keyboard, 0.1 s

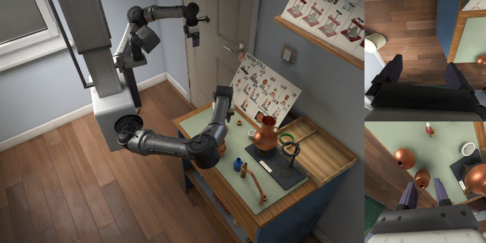R 112 1042 977, -1 100 8, 100 0 8, 40. L -12 925 1507, 0 100 0, 30 0 -95, 94. Base. Camera 2115, -6 73 68, 100 8 0

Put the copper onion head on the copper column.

R> a18 f14 w7 i2 e1
